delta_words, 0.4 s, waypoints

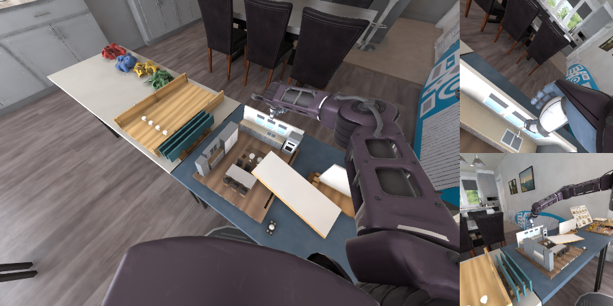R 201 500 513, 3 100 0, 60 -2 80, 29, tips 12 19 105, 20 60 105, 5 60 105, -8 34 55, -19 33 49. Base. Head 10 58. Camera 673, 0 85 53, 100 0 0

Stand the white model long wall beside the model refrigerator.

R left 20 up 40 near 60 tipnear 14 ccw 7 tipleft 12 open 1t500499500i500501500m500501500r500500500l501500501 B500500500 E499500
